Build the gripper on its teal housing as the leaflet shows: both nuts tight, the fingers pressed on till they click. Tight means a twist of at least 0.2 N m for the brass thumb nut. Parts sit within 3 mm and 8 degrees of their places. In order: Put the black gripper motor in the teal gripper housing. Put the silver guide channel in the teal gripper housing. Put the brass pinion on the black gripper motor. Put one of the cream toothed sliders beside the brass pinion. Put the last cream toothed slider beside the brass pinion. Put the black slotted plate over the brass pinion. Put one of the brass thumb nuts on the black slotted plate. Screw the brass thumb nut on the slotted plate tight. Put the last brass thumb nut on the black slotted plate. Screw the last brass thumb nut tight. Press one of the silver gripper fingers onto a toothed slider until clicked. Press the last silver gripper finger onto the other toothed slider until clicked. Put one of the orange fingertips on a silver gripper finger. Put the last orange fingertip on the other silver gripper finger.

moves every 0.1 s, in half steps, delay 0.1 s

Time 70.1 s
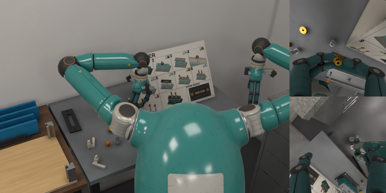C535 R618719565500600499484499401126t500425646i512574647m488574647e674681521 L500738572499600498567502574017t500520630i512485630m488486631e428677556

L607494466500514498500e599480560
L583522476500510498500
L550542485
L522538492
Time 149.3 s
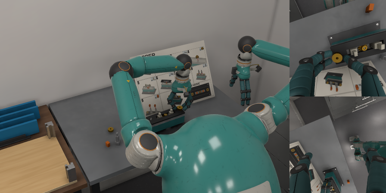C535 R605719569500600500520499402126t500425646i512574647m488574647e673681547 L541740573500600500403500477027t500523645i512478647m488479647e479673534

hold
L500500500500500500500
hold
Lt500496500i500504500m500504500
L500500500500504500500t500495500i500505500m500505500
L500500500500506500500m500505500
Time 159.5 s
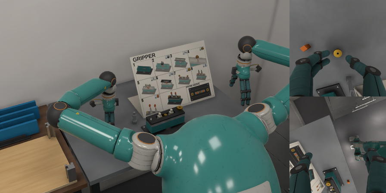C535 R605719569500600500520500402126t500425646i512574647m488574647e673681547 L462754558500600500491500600039t500529645i512472646m488472647e426691492

L500536502
L500526500
L500514500
hold
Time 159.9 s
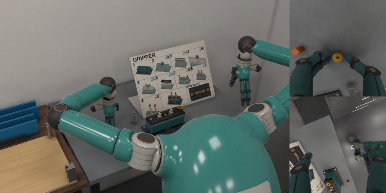C535 R605719569500600500520499402126t500425646i512574647m488574647e673681547 L462760558501600500491500600039t500529645i512472646m488472647e426694493

hold
hold
L498500500t500495500i500505500m500505500
hold
L498500500m500505500
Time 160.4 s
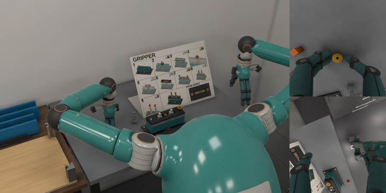C535 R605719569500600500520499402126t500425646i512574647m488574647e673681547 L461760558500600500491500600036t500527645i512474646m488474647e426694493

Lt500495500i500504500m500505500
Lt500495500i500504500m500505500
Li500504500m500505500
Lt500495500i500504500m500505500
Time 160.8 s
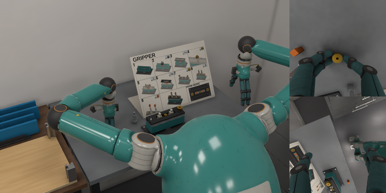C535 R605719569500600500520499402126t500425646i512574647m488574647e673681547 L461760558500600500491500600024t500521645i512479646m488480647e426694493

Lt500495500i500504500m500505500
Lt500501500i500504500m500505500
Lt500501500i500504500m500500499
Lt500498499i500501500m500502499
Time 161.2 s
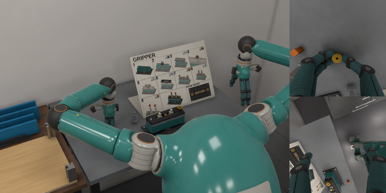C535 R605719569500600500520500402126t500425646i512574647m488574647e673681547 L461760558500600500491500600020t500519646i512483647m488483647e426694493

Lt500490497i500503499m500505498
Lt500484494i500506497m500510497
Lt500487495i500507497m500509497
Lt500489496i500508497m500510497
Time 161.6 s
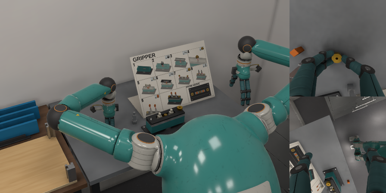C535 R605719569500600500520499402126t500425646i512574647m488574647e673681547 L461760558500600500491500600017t500517645i512483646m488483647e426694493

hold
hold
L506482500500496500500
L516464500500484500500e506476504
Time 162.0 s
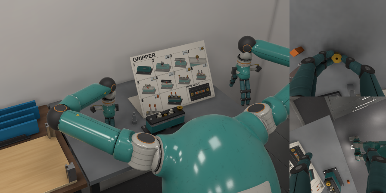C535 R605719569500600500520499402126t500425646i512574647m488574647e673681547 L461760558500600500490500600017t500517645i512483646m488483647e426694493

L540446499500454500500
L564436495500422500500
L578436494500408500500t500489496i500509497m500511496
L586440494500404500500t500486495i500511497m500513496
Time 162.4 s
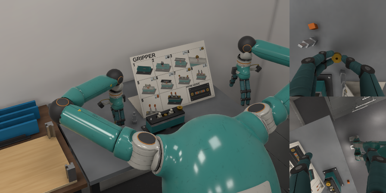C535 R605719569500600499520499402126t500425646i512574647m488574647e673681547 L472748557500600501451500587017t500517645i512483646m488483647e428689496

L590442496500402498500t500485494i500512496m500514495e535462543
L592442494500400498500i500511496e541454543
L594446494500398498500e545458545
L594456494500404498500e549460545
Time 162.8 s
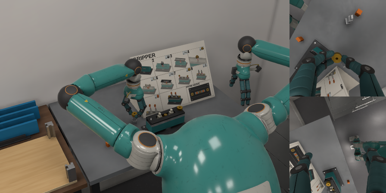C535 R605719569500600500520499402126t500425646i512574647m488574647e673681548 L492735556501600501405500531016t500517645i512484646m488484647e435681504

L578490494500436498500e541476539
L556524495500472498500
L530530497500490498500t500487495i500510497m500512496
L510520500t500490496i500507497m500509497
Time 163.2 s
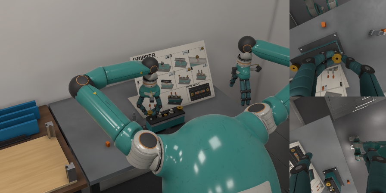C535 R605719569500600499520499402126t500425646i512574647m488574647e673681547 L507735555501600501400501492016t500517645i512484646m488484647e444675513

L500510500
hold
hold
hold
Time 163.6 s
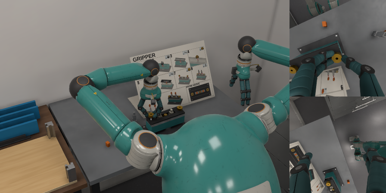C535 R605719569500600500520499402126t500425646i512574647m488574647e673681547 L507737555501600501400501491016t500517645i512483646m488484647e444677514

hold
L500500500
L502504498502498498500
L502508498
L500510500
L500512500
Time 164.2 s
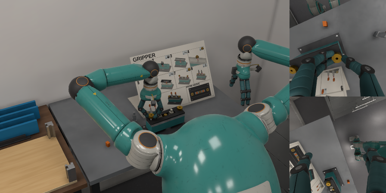C535 R605719569500600500520500402126t500425646i512574647m488574647e673681547 L507738555502600502401502490016t500517645i512483646m488484647e443677514

L500512500
L500508500
hold
L500500500t500487495i500509497m500512496
hold
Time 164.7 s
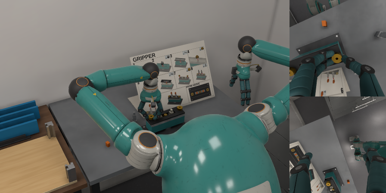C535 R605719569500600500520500402126t500425646i512574647m488574647e673681547 L507740555502600502401502490016t500517645i512483646m488484647e443678514

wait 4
L500500500500518500500t500490496i500507497m500510496
L500500502500542500500
L500500502500574500500
L500500502500602500500i500508498m500509497
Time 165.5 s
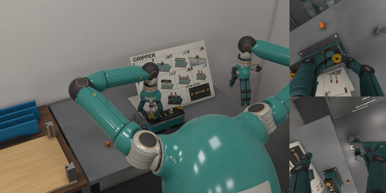C535 R605719569500600500520500402126t500425646i512574647m488574647e673681547 L508740555503600502400502505016t500517645i512483646m488484647e443679514

L502500502498612500500
L502500502498614500500t500488495i500509497m500510496e502514508
L502500502500616500500t500486495i500510497m500512496
L502500502500616500500t500484494i500511496m500513495
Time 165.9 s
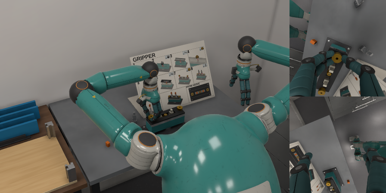C535 R605719569500600500520499402126t500425646i512574647m488574647e673681547 L508740555503600499434503575016t500517645i512483646m488484647e443683516

L502500502500614500500
L502500500500616500500t500485494e506514510
L502500500500616500500
L504500500500614500500
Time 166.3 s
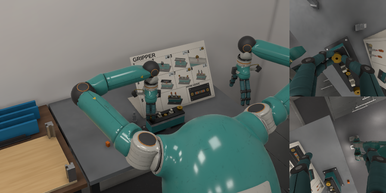C535 R605719569500600500520500402126t500425646i512574647m488574647e673681547 L508740555502600497515502599016t500517645i512483646m488484646e444687518

L502500500500614500500e506510508
L502500498498616500500
L502500498500616500500
L502500498500616500500
